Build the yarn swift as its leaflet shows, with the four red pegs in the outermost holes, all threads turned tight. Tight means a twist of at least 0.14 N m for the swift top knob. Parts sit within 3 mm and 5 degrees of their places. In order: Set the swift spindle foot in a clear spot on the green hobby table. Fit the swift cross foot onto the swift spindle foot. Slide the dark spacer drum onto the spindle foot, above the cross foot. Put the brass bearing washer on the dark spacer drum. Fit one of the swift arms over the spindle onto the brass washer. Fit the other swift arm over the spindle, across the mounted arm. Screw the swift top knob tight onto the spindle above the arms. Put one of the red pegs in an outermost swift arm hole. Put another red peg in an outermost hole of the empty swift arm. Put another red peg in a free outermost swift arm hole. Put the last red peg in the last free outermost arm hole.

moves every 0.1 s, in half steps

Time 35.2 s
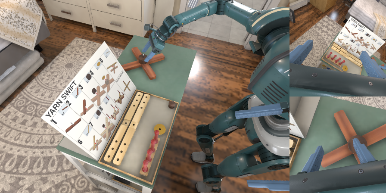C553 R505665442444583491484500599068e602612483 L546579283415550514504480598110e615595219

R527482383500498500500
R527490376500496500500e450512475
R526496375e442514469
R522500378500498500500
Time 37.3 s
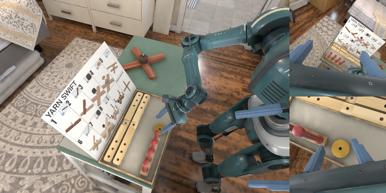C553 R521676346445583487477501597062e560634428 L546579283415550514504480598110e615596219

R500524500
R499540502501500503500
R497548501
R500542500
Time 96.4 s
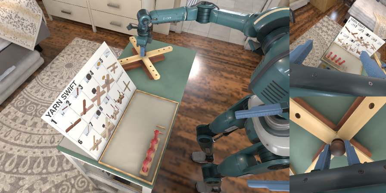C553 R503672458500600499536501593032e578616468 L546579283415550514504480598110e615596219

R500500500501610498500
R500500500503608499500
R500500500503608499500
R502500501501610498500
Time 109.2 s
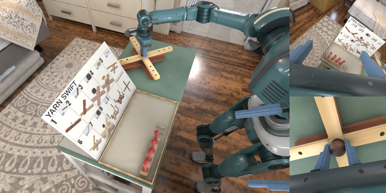C553 R503673458500600499472501596033e578616468 L546579283415550514504480598110e614596219

R502502501501592498500
R500504500501584498500
R500504500501572498500
R500506500501560498500
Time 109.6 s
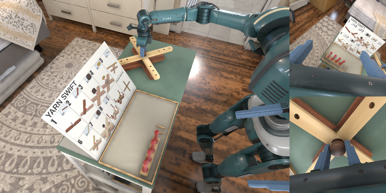C553 R503673458500600499533501594033e578617468 L546579283415550514504480598110e614596219

R500506500503554499500
R500506500503554499500
R500508500501554498500
R500508500501550498500
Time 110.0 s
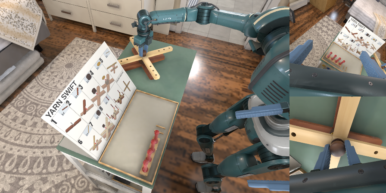C553 R503673458500600499567501574033e578617467 L546579283415550514504480598110e614596219

R500508500501532498500
hold
hold
R500502500500500500500
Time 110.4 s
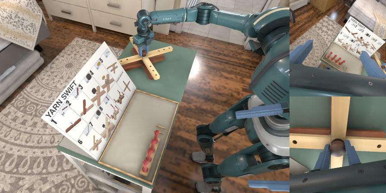C553 R503673458500600499577501564033e578617467 L546579283415550514504480598110e614596219

hold
hold
hold
R498502499500500500513
hold
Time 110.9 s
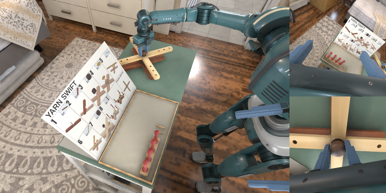C553 R503673458500600499577501564034e578617467 L546579283415550514504480598110e614596219

hold
hold
R502498501
R502492501
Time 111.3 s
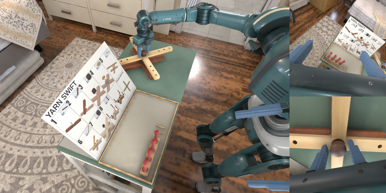C553 R503673458500600499577501564046e578617467 L546579283415550514504480598110e614596219

R501484498
R501472487502496501500
R504464471504490502500
R508470442508478506500
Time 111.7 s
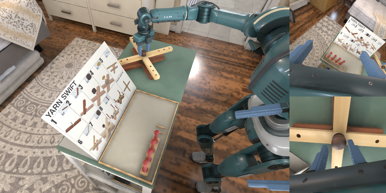C553 R504668455499600500575501566046e578616468 L546579283415550514504480598110e614596219

R511486413511466509500
R514500392510458511500
R514506381509454513500
R515508375510452518500
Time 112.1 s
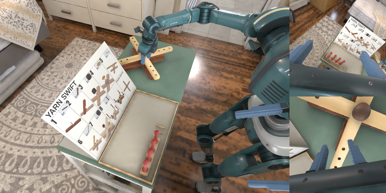C553 R506667434489599507552500585046e578617467 L546579283415550514504480598110e614596219

R517510376508452517500
R517510376505452518500
R515510375505452518487
R515510371503452519500
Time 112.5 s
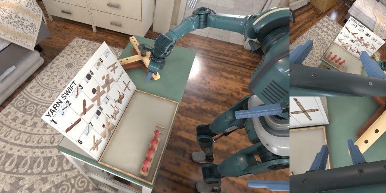C553 R510669407473596506519499598045e573621461 L546579283415550514504480598110e614596219

R516510371500452520500
R516510371498452519500
R516510373498452519500e469514451
R517510370495452520500
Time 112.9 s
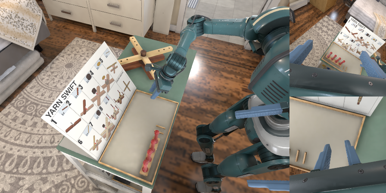C553 R513671379460591494484500599033e566625451 L546579283415550514504480598110e615596219

R518510368494452519500
R518512372493454516500
R518510372490454517500
R517510389491460516500
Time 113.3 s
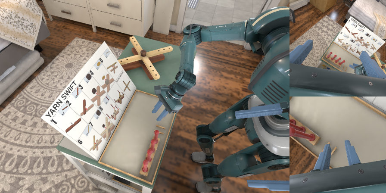C553 R517673351453585474451500587033e561629439 L546579283415550514504480598110e615596219

R515508408492466512500e488510457
R510506434492476507500e492504470
R505502460494486504500
R504502482497492503500
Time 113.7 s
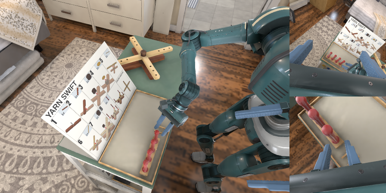C553 R520674336454580461436500576033e559631431 L546579283415550514504480598110e614596219

R502500495
R500500500500500500500
hold
hold
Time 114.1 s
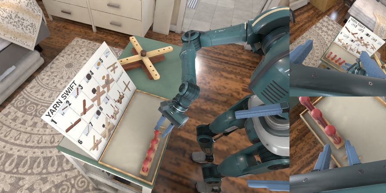C553 R520674336454580461435500576033e560631431 L546579283415550514504480598110e614596219

R495504496
R490508489
R483514479
R476518476
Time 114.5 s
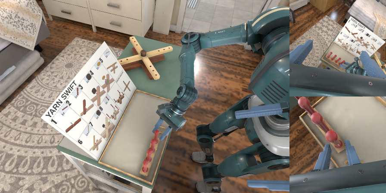C553 R517676332454580461435500576033e559632429 L546579283415550514504480598110e614596219

R477518479
R484514486500500500468
R493508492
hold
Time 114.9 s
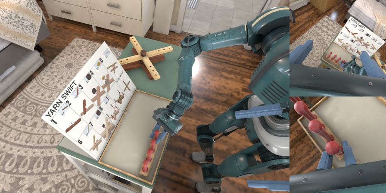C553 R514679330454580461435500576018e558632424 L546579283415550514504480598110e614596219

hold
hold
hold
R500498500
R500490500
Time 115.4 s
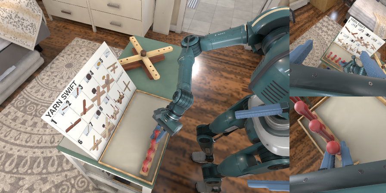C553 R514679330454580461435500576014e558633424 L546579283415550514504480598110e614596219

R500480500
R498468510
R494462524500504500500
R486466555500512500500
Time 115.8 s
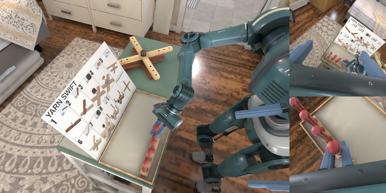C553 R514672333453580461436500577014e558630427 L546579283415550514504480598110e614596219

R480472588500518500500
R476478612500522500500
R473480622500524500500e527478585
R473482622500524500500
